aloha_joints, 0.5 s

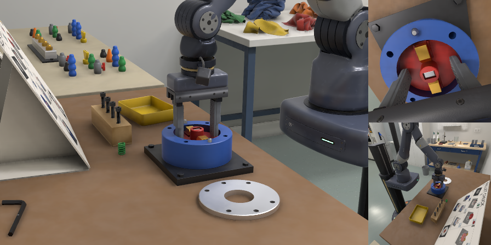R joints 0 34 102 0 44 -82, 449 3 924, 0 0 -100, 99 -14 0, 64. Torso joints 538. Base. Camera 1043 947 1329, -48 -81 -33, -86 51 0
[-0.006, 0.594, 1.785, 0.000, 0.766, -1.429, 0.58, 0.538, 0.000, 0.000, 0.000]

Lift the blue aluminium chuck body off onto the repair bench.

[-0.009, 0.572, 1.786, -0.003, 0.779, -1.424, 0.72, 0.538, 0.000, 0.000, 0.000]
